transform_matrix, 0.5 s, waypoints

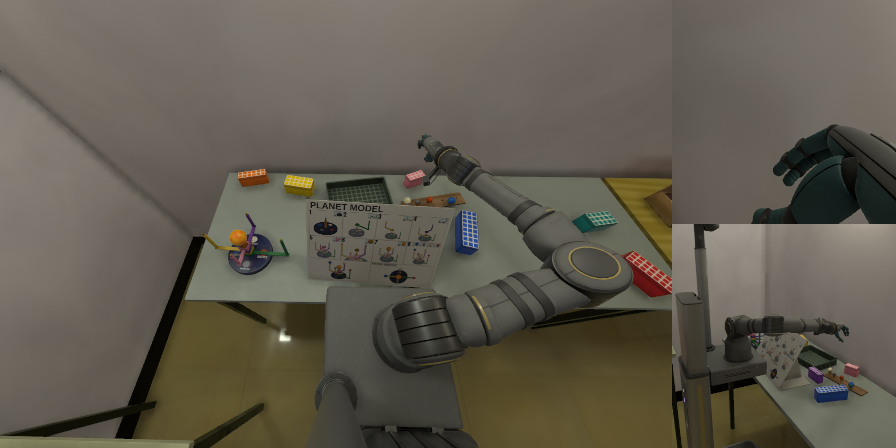R 618 -126 222, 57 -10 -82, 78 37 50, 33, tips 13 16 104, 18 62 105, 3 62 105. Base. Camera 7 159 752, 52 1 -86, 2 -100 0
matrix: -0.255 0.782 0.569 0.618 0.923 0.373 -0.098 -0.126 -0.289 0.499 -0.817 0.222; gripper: 0.033; thumb: 0.013 0.016 0.104; index: 0.018 0.062 0.105; middle: 0.003 0.062 0.105
base: 0.000 0.000 0.000

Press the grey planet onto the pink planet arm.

matrix: -0.536 0.790 0.299 0.578 0.837 0.543 0.067 -0.111 -0.109 0.286 -0.952 0.121; thumb: 0.013 0.017 0.104
